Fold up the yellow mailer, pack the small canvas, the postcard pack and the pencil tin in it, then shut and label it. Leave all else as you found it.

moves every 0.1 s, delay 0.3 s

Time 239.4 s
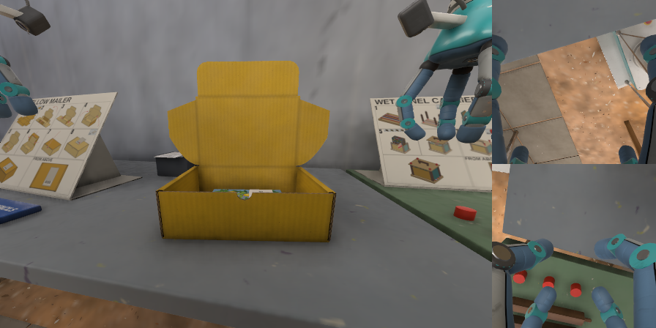C512 R563499301500600501559499581050t500468623i531500623m500532623r468500623e628468277 L424493292500600500594500534126t500573623i573500623m500427623r428500623e364464261 E500512

R479485519504453494500e477478513 L462525526500462500500i499500500m500501500r501500500e492503484
R479483519504451494500e479483512 L460526527500461500500t500498501i494500501m500506501r506500501
R479483519504450494500e479488512 L460525527500460500500t500499500i499500500m500501500r501500500
R479484520504450494500e480488510 L460525528500459500500t500497501i494500501m500506501r506500501
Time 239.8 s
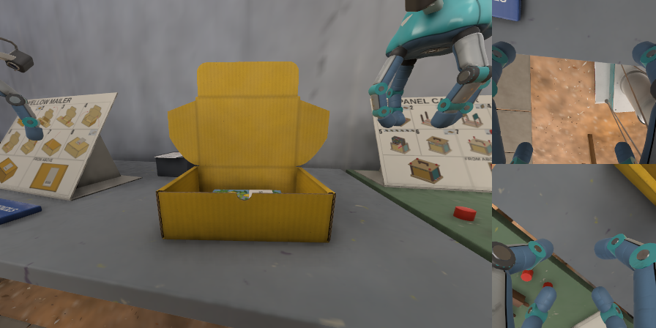C512 R556494309505600507507493600050t500468623i531500623m500532623r468500623e621457281 L411501301501600500570499572118t500566623i566500623m500434623r435500623e360463253 E500512

R480485521504450494500e481488508 L460526528500459500500t500500499i501500499m500499499r498500499
R482485521504450494500e484495508 L460526527500460501500t500497501i494500501m500506501r506500501
R485487522503450493500e486499508 L462524525500463501500t500501499i503500499m500497499r497500499
R490489525503451491500 L467521523500466500500
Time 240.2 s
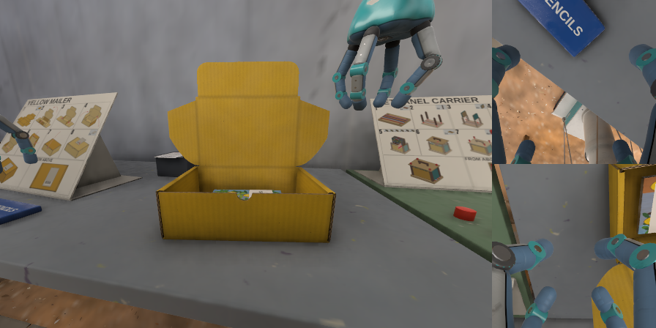C512 R547487318505598517436491576050t500468623i531500623m500532623r468500623e611451286 L393513313502600499514500599112t500563624i562500624m500438624r438500624e359466250 E500512

R495491527504452489500 L474516518500473500500
R498494528505452487500 L482511512500482501500
R501496529505453487500 L491505505501491501500
R504496528505457488500
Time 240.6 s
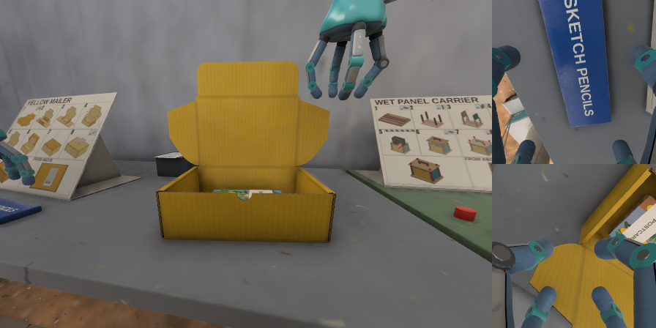C512 R541482329502597524401499511050t500468623i531500623m500532623r468500623e605449290 L377524324502600499460501592114t500564623i563500623m500437623r437500623e360471254 E500512

R504497522504466490500 L501498499500500500500
R503498515503476493500
R501499507502487496500
R500498501 L500499499
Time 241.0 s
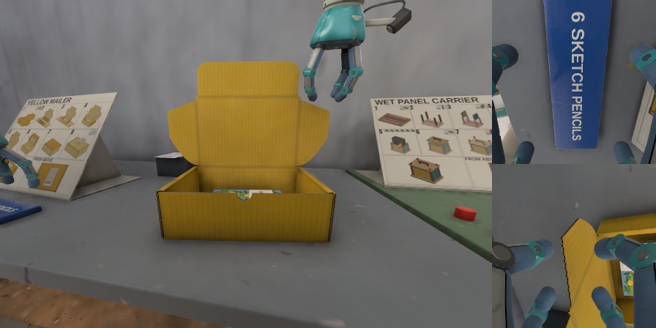C512 R541480343502595532419520445050t500468623i531500623m500532623r468500623e601452293 L373526327501600500449501586115t500564623i564500623m500436623r436500623e360473256 E500512

hold
R500498499500500500500
hold
hold
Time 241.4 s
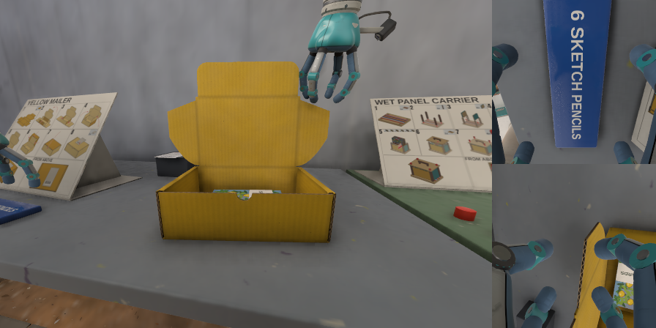C512 R542480345501594534427524436050t500468623i531500623m500532623r468500623e601452293 L374526327501600500449501586115t500564623i564500623m500436623r436500623e360473256 E500512

L500510500
L499521501t500496500i496500500m500504500r504500500
R500499499 L499523501t500495501i494500501m500506501r506500501
L499519500t500496500i497500500m500503500r503500500
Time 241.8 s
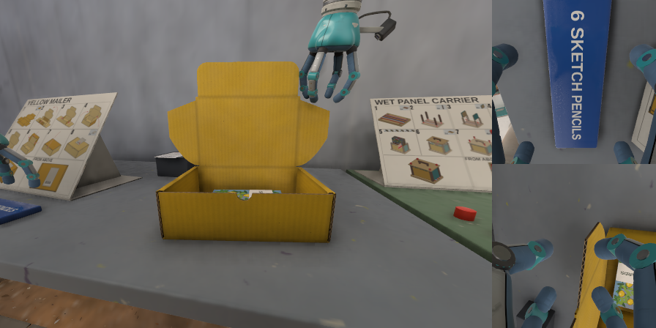C512 R542480345501594534427524436050t500468623i531500623m500532623r468500623e600452293 L374528327501600500449501586115t500564623i564500623m500436623r436500623e360474256 E500512

L500511499t500490500i491500500m500509500r509500500
Li489500500m500511500r511500500
Lt500492500i488500500m500511500r511500500
Lt500494500i487500500m500512500r512500500
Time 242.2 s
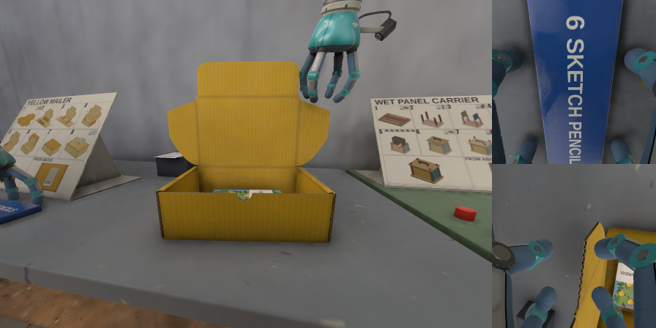C512 R542480345501594534427524436050t500468623i531500623m500532623r468500623e600452293 L373536327501600500449501586103t500558623i560500623m500441623r442500623e360478256 E500512

Lt500494500i487500500m500512500r512500500
Lt500494500i487500500m500512500r512500500
Lt500494500i489500500m500499500r499500500
Lt500503500i497500500m500503500r503500500
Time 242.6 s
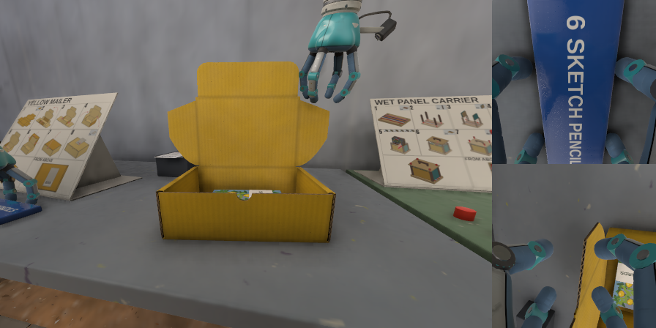C512 R542480345501594534427524436050t500468623i531500623m500532623r468500623e600452293 L373536327501600500449501586082t500549623i548500623m500454623r453500623e360477256 E500512

Lt500499500i491500500m500511499r511500499
Lt500493499i484500498m500519497r519500497
Lt500490500i482500498m500519497r520500497
hold
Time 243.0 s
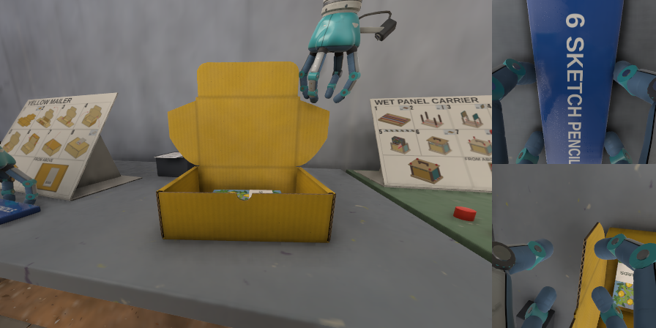C512 R542480345501594534427524436050t500468623i531500623m500532623r468500623e601452293 L373536327501600500449501586081t500548623i545500623m500454623r453500623e360477256 E500512

Lt500492499i484500498
Lt500492499
Lm499518497
Lm499518497
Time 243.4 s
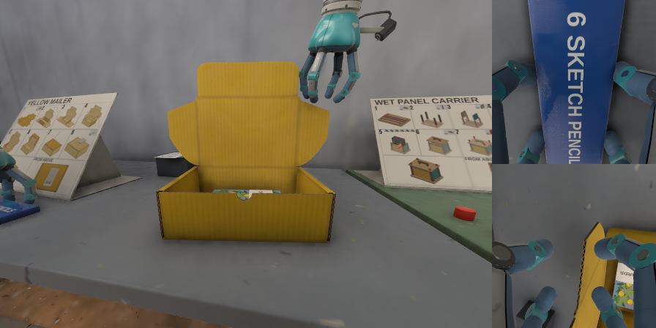C512 R542480345501594534427524436050t500468623i531500623m500532623r468500623e600452293 L373536327501600500449501586077t500547623i544500623m500456623r455500623e360477256 E500512

hold
L501499500
L501489500
L500476499m499518497
